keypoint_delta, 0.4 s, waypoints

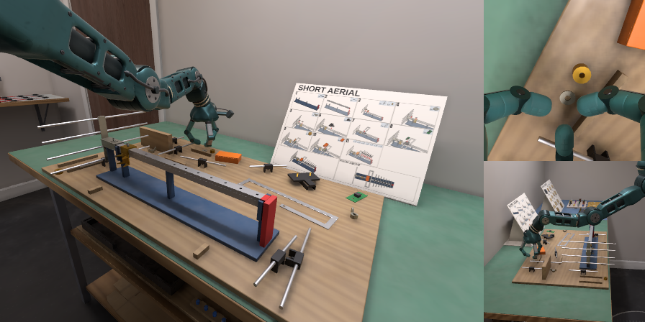R -123 282 827, 0 100 0, -54 0 -84, 28, tips 0 -22 136, 19 11 136, -19 11 137. Base. Camera 315, 2 38 93, 100 -5 0

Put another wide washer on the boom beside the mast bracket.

R502528499497500496501500503t500500500i500499500m500500500 B500500500
